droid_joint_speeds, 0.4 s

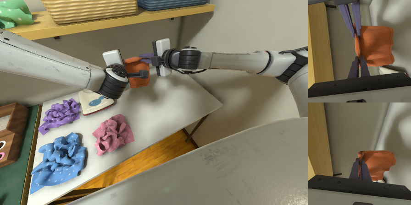R joints 82 57 -88 119 -158 43 165, 613 -137 1048, 86 37 -34, -35 -5 -94, 8. L joints 123 1 -130 108 -146 66 45, 599 -34 1049, 93 -15 -33, -34 -5 -94, 7. Torso joints 348. Base. Head -20 52. Camera 141 -26 1310, 58 -21 -79, -34 -94 0

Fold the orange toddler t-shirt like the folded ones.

[-1.02, -0.35, 1.07, -0.34, -0.21, -0.11, -0.65, 0.95, -0.18, -0.04, -0.18, -0.25, -0.38, 0.01, 0.10, 0.97, 0.001, 0.000, 0.000, 0.000, 0.00, 0.00]
